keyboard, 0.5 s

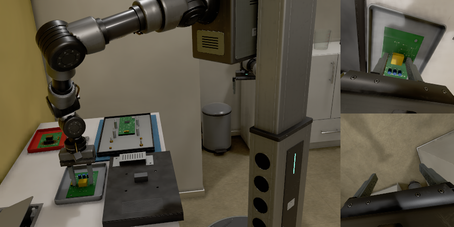R 385 620 1816, 0 100 0, -99 0 12, 110. L -337 621 984, 1 100 0, -100 1 -10, 46. Base. Camera 645, -2 37 93, 100 6 0

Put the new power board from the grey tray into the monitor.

L> f1
